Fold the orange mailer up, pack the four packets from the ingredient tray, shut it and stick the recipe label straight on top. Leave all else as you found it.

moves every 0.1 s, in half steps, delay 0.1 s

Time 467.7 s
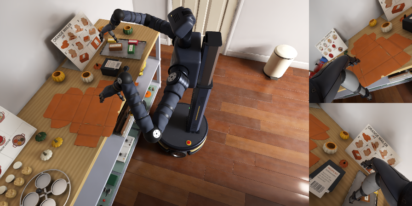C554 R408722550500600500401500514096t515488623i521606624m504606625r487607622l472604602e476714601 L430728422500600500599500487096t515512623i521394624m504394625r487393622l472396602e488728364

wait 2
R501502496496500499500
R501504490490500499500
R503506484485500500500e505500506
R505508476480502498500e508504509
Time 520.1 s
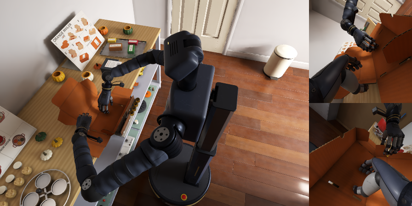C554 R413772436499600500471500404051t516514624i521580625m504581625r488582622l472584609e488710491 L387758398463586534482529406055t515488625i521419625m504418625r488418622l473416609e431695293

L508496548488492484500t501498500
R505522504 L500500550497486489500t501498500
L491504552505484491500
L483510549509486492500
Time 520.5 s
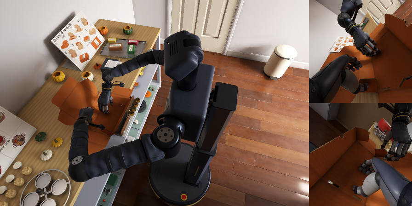C554 R413772436499600500471500404051t516515624i521580625m504581625r488582622l472584609e488710491 L389757407470593523493522403054t515487625i521419625m504418625r488418622l473416609e424681307

L479520544509488492500t501499500
L477522535509488492500t500499500
L478522525508490494500
L478520518505492497500
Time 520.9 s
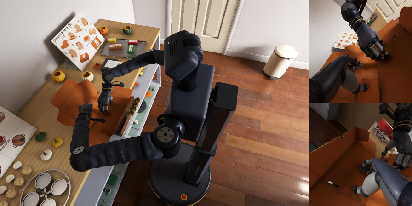C554 R413772436499600500471500404051t516514624i521580625m504581625r488582622l472584609e488710491 L386760417474593526504528404054t516487625i521419625m504418625r488418622l473416609e422685316

L482520511505494497500
L488510507t500500499
hold
L498502501
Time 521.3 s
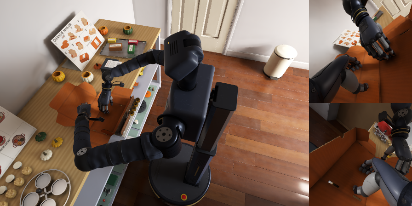C554 R413772436499600500471500404051t516515624i521580625m504581625r488582622l472584609e488710491 L383763420475593528509531405054t515487625i521419625m504418625r488418622l473416609e423692318

hold
Lt499501500
L498502499498500499500
L501488477492508498500t499501501
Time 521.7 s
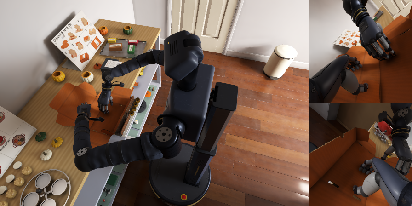C554 R413772436499600500471500404051t516514624i521580625m504581625r488582622l472584609e488710491 L382763420474592528509531405054t515487624i521419625m504418625r488418622l473416609e423692318

L503468449485518495500e503486457
L511470443479522494500e504478457
R505520504 L525480457478526491500e504484474
R505496504500500500500 L552498474476532489500e500490492
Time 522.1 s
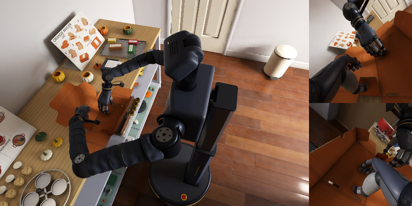C554 R413772436499600500471500404051t516514624i521580625m504581625r488582622l472584609e488710491 L385758409481596520497519402055t514488625i521419625m504418625r488418622l473416609e424689311

R505464504500502500500 L574510489477536485500e495488509
R500438506498506501500t500498500i500501500m500501500 L576520496479532485500e494494519
R503430511498508506500 L568528497483524487500t501500500
R506430527495508517500 L548538502486514490500
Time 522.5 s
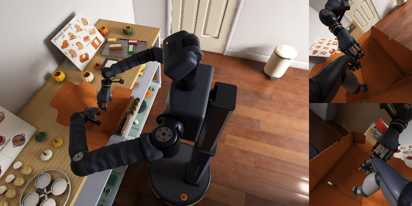C554 R413764437499600500468499405054t515513624i521581625m504582625r488582622l472584609e489708494 L400761406494600507474505404055t514488625i521419625m504418625r488418622l473416609e423687311

R510432549489510528500 L528548504490508493500
R515440567486510533500 L515550507493504494500
R515452574485510535500e592490549 L507544506
R506476571484510531500 L503532503
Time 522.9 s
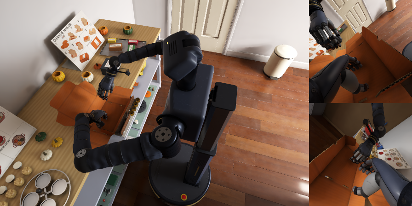C554 R415749448477597493463484408055t515512624i521581625m504582625r488582622l472584609e502704504 L406771407500600501469501405055t515488625i521419625m504418625r488418622l473416609e423692317

R491502564484508526500 L501524498500500500500
R465534567484508520500 L501526496t499498500
R437560571482508518500
R430570558485506516500 Lm499500500
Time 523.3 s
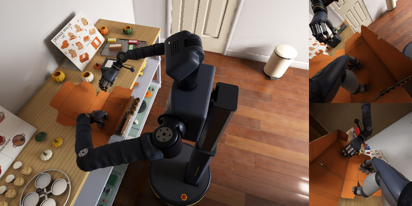C554 R410751463458589483462466414055t515512624i521581625m504582625r488582622l472584609e514708507 L407772408499600501469500405056t515490624i521419625m504418625r488418622l473416609e424694318

R438568540489504516500 Lt500497500
R452558519492504512500 Li500498501
R465552504495502511500 Lt499496500m500500501
R479534500
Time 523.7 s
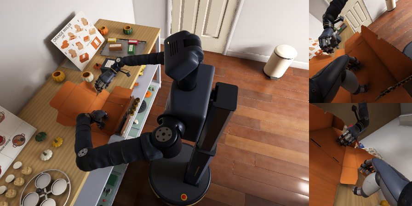C554 R399763470449583477463455419055t515512624i521581625m504582625r488582622l472584609e506720497 L407772408499600501469500405057t515490624i521419625m504418625r488418622l473416609e424694318

R492514500501502502500 Lt499495500i501498500
hold
R498502501500500500500 Lt499495500
hold
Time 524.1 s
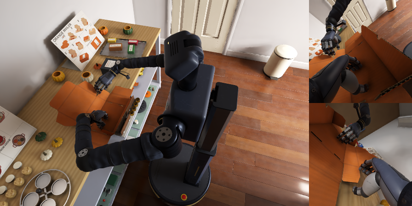C554 R397767470445581477464453419055t515512624i521581625m504582625r488582622l472584609e504723494 L407772408499600501469501405056t515490624i521419625m504418625r488418622l473416609e424694318

R494502498 Lt499494500
R493502483501500504500e504500501
R494500465503500509500 Li500498500
R501488463506502502500 Lt498493500
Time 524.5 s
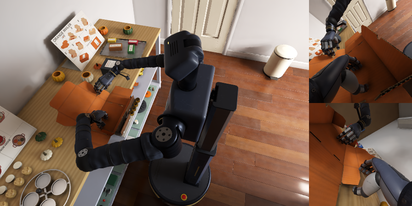C554 R396767467443579477466452419055t515512624i521581625m504582625r488582622l472584609e504723494 L407772408499600501469501405056t516490624i521419625m504418625r488418622l473416609e424694318

R511474470507502492500
R519468470509502484500
R521470466511504478500t501504500 Lt498492500i500497500
R515476458514506475500t501504500
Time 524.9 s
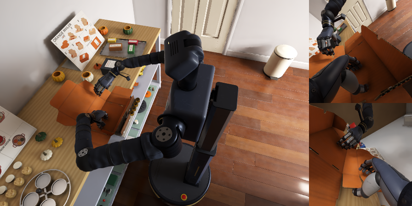C554 R400761460449585484461461417058t514509624i521581625m504582625r488582622l472584609e508718499 L407772408499600501469501405056t515490624i521419625m504418625r488418622l473416609e424694318

R506482452514506475500t501504500 Lt498492500
R498486449511504476500e459452504 Lt498492500
R490490449509504476500
R480496450505508485500 Lt498491500i501499501
